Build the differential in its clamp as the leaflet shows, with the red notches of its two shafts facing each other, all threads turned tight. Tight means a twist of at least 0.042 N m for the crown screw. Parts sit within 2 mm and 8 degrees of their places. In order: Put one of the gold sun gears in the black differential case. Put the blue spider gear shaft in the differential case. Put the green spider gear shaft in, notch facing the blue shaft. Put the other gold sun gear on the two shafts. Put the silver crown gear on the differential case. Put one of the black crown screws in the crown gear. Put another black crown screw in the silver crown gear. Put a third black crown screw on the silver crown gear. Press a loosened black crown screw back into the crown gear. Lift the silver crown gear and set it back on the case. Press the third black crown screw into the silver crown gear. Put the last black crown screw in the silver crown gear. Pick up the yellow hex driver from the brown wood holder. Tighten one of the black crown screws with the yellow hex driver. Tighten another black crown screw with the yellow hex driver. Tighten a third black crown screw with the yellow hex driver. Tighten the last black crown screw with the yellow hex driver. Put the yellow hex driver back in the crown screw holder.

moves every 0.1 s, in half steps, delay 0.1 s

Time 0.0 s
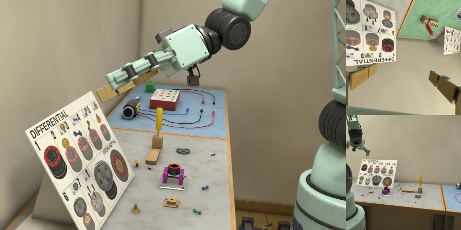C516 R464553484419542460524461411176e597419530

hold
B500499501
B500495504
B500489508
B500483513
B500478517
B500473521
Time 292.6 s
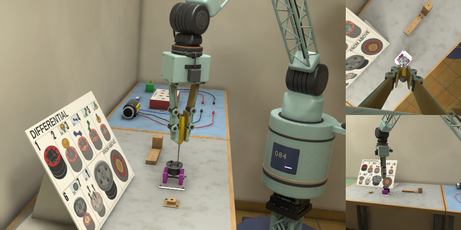C516 R512600562500600500589500546021e579455638

R500500500500422500500
R500500500500420500500
R500500500500420500500
R502500500500422500500
R502498500500422500500
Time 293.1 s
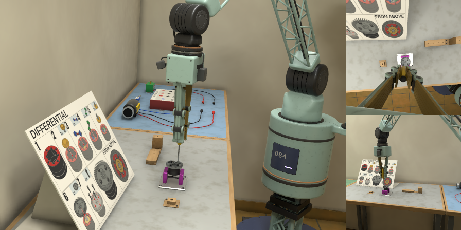C516 R512600562500600500525500597021e579455637

R500498500500422500500
R500500500500420500500
R500500500500420500500
R500500500500422502500
R500500500500422502500
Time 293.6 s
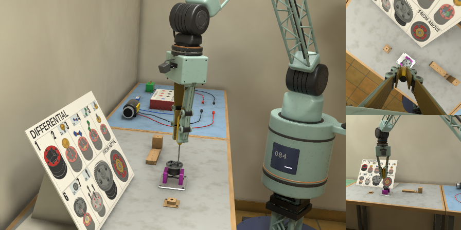C516 R512600562501600500458500591021e579455637

R500500500500420500500
R500500500500420500500
R500500502500420500500
R500500502500422500500
R500498500500422500500
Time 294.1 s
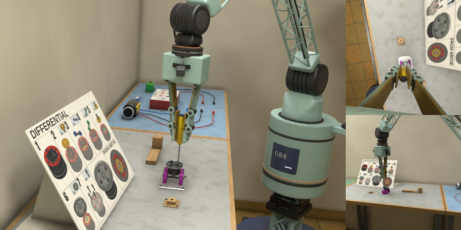C516 R512600562500600500404500529021e579455638

R500500500500420500500
R500500500500420500500
R500500500500422500500
R500500500500422500500
R500500500500420502500
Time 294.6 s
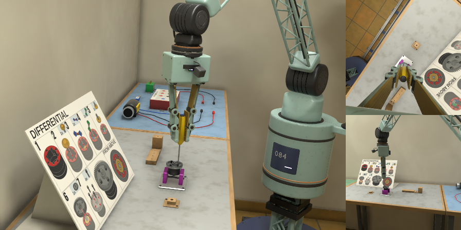C516 R512600562500600500411500455021e579455638

R500500500500420500500
R500498500500422500500
R498500500500422500500
R500500500500420500500
R500500500500420500500
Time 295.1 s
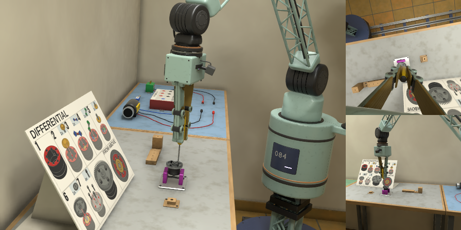C516 R512600562500600500466500406021e579455638

R500500500500428500500
R500504500500458500500
R500508500
hold
R500502500500500500500
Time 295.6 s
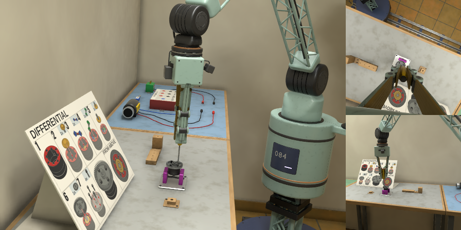C516 R512601562500600500515500401021e579455637

hold
hold
R500500500500534500500
R500500500500568500500
R500500500500578500500
R500500500500578500500
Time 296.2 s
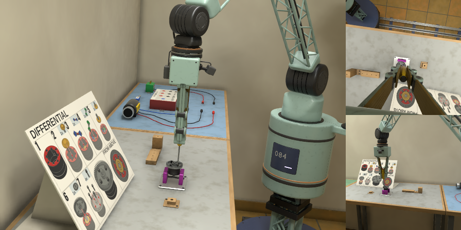C516 R512601562500600500482500402021e579455637

R500500500500578500500
R500500500500578500500
R500500500500578500500
R500500500500578500500
R500500500500580500500
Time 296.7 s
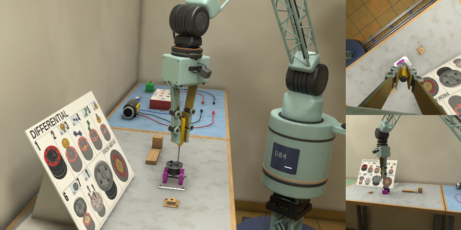C516 R512601562500600500420500440021e579455637

R500500500500580500500
R500500500500578500500
R500500500500578500500
R500500500500580500500
R500500500500580500500
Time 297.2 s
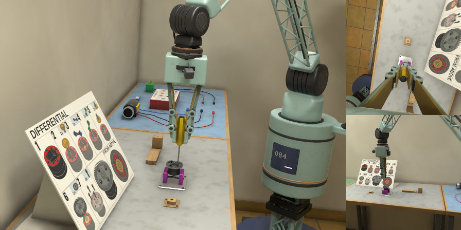C516 R512601562500600500401500512021e579455637

R500500500500578500500
R500500500500578500500
R500500500500580500500
R500500500500580500500
R500500500500578500500
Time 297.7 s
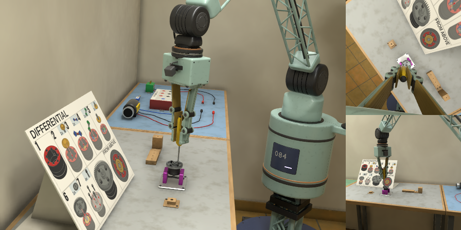C516 R512601562500600500437500578021e579455637

R500500500500578500500
R500500500500580500500
R500500500500580500500
R500500500500578500500
R500500500500578500500
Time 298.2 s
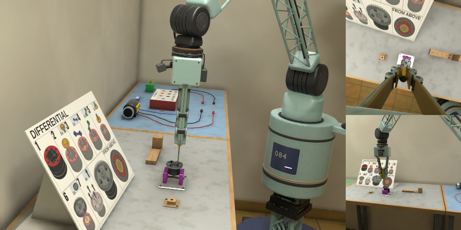C516 R512601562500600500500500600021e579455637

R500500500500580500500
R500500500500580500500
R500500500500578500500
R500500500500578500500
R500500500500580500500
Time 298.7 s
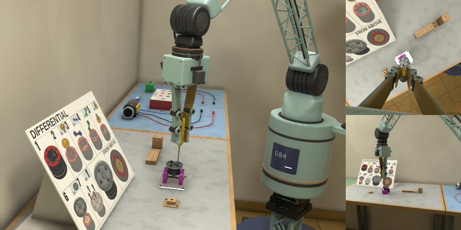C516 R512601562500600500569500572021e579455637

R500500500500580500500
R500500500498578500500
R500500500498578500500
R500500500500580500500
R498500500500580500500
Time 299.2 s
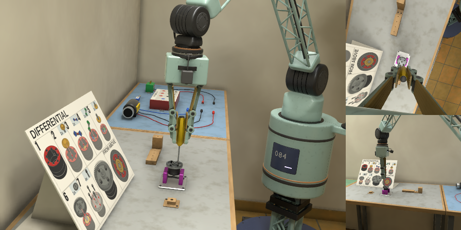C516 R512601562500600500600500497021e579455637

R500500500500574500500
R500496502498546500500
R500492500498510500500
R500492500500468500500
R500494498502434500500
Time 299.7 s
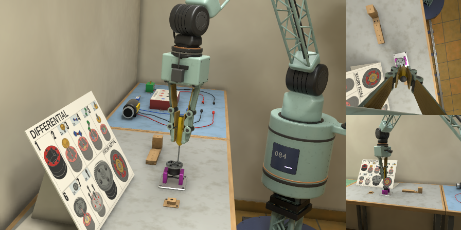C516 R512600562500600499591499459021e579455638

R500500500502422500500
R500500500500422500500
R500500500500422500500
R500500500500422500500
R500500500500422500500
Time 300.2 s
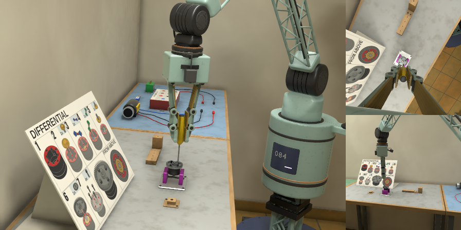C516 R512600562500600500595500531021e579455637

R500500500500422500500
R500500500500422500500
R500500500500422500500
R500500500500422500500
R500500500500422500500
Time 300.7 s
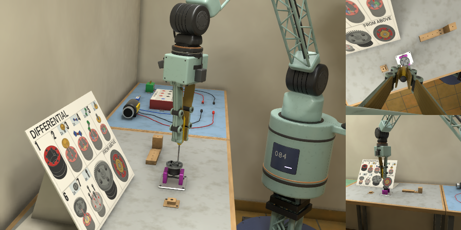C516 R512600562500600500548500588021e579455637

R500500500500420500500
R500498500500420500500
R500498500500420500500
R502500500500422500500
R502500500500422500500
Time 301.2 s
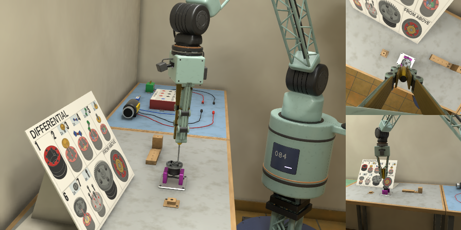C516 R512600562500600500481500598021e579455637

R500500500500420500500
R500500500500420500500
R500500500500422500500
R500500502500422500500
R500500502500420500500
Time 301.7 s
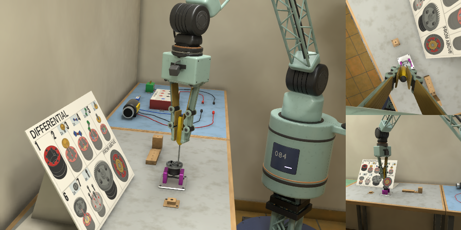C516 R512600562500600500415500552021e579455637

R500500500500420500500
R500498500500422502500
R500500500500422502500
R500500500500420500500
R500500500500420500500
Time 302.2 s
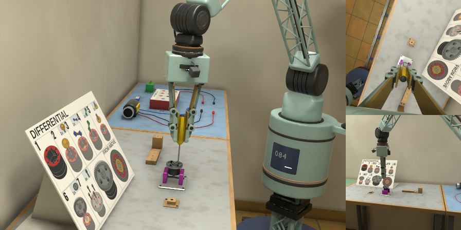C516 R512600562500600500402500478021e580454638

R500500500500422500500
R500500500500422500500
R498500500500420500500
R500498500500420500500
R500498500500422500500
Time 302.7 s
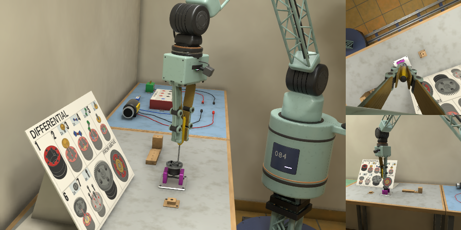C516 R512600562500600500445500417021e579455638

R500500500500422500500
R500500500500420500500
R500500500500426500500
R500504500500454502500
R500510500
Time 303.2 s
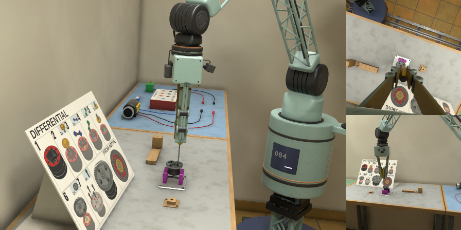C516 R512600562500600500512500401021e579455637

R500506500500498500500
hold
hold
R500500500500534500500
R500500500500568500500
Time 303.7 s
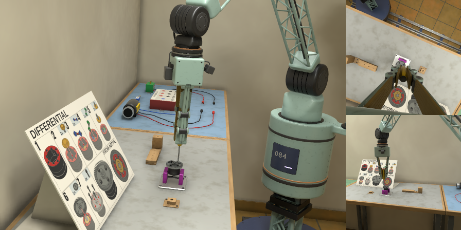C516 R512601562500600500512500401021e579455637

R500500500500578500500
R500500500500578500500
R500500500500578500500
R500500500500578500500
R500500500500578500500
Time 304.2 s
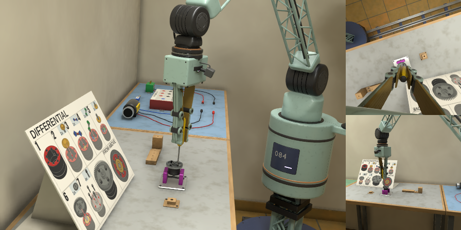C516 R512601562500600500441500419021e579455637

R500500500500580500500
R500500500500580500500
R500500500500578500500
R500500500500578500500
R500500500500580500500
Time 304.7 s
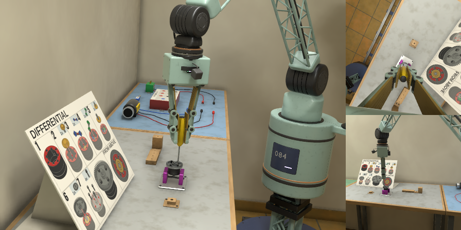C516 R512601562500600500402500482021e579455637

R500500500500580500500
R500500500500578500500
R500500500500578500500
R500500500500580500500
R500500500500580500500
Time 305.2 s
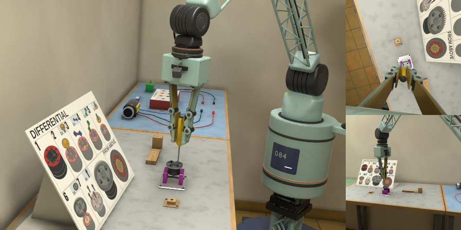C516 R512602562500600500416500555021e579455637

R500500500500578500500
R500500500500578500500
R500500500500580500500
R500500500500580500500
R500500500500580500500
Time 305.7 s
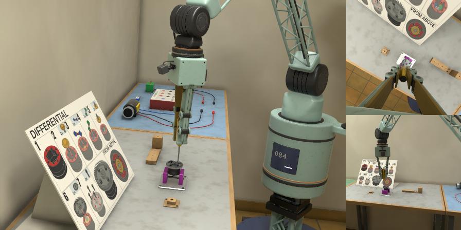C516 R512602562500600500478500597021e579455637

R500500500500578500500
R500500500500578500500
R500500500500580500500
R500500500500580500500
R500500500500580500500
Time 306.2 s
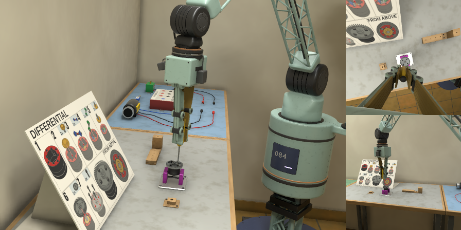C516 R512602562500600500551500586021e579455637

R500500500500578500500
R500500500500578500500
R500500500500580500500
R500500500500580500500
R500500502500578500500
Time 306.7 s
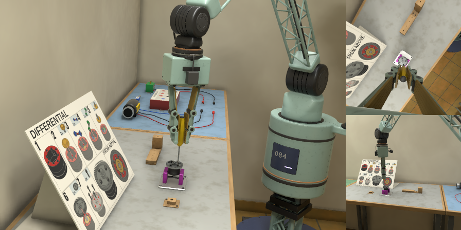C516 R512602562500600500596500526021e579455637

R500500502500578500500
R500500502500580500500
R500500500500574500500
R500496500500544500500
R500492500500510500500
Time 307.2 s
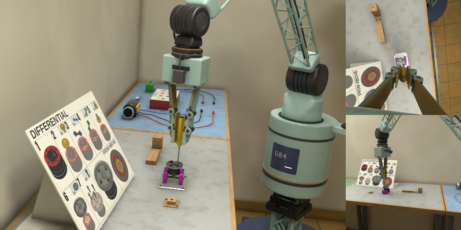C516 R512602562500600500590500457021e579455637

R500492500500468500500
R500496500500436500500
R500500500500424500500
R500500500500422500500
R500500500500422500500
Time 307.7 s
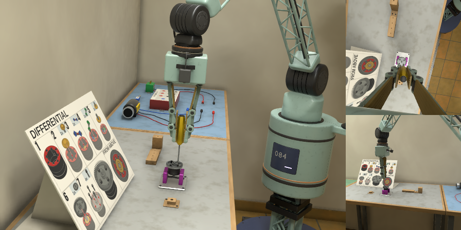C516 R512600562500600500600500501021e579455638

R500500500500422500500
R500500500500422500500
R500500500500422500500
R500500500500420500500
R500498500500420500500
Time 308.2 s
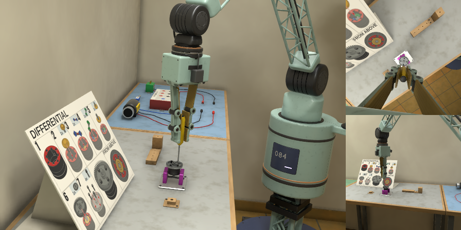C516 R512601562500600500572500569021e579455638

R500500500502422500500
R500500500502422500500
R500500500500420500500
R500498500500420500500
R500500500500422500500
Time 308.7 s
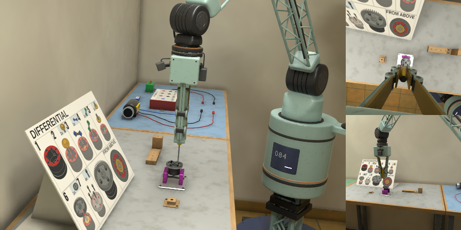C516 R512601562500600500512500599021e579455637

R500500500500422500500
R500500500500420500500
R500500500500420500500
R500500500500422500500
R502500500500422500500
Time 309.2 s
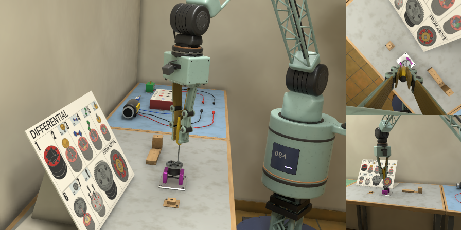C516 R512601562500600500440500580021e579455637

R500498500500420500500
R500500500500420500500
R500500500500422500500
R500500500500422500500
R500498502500420500500
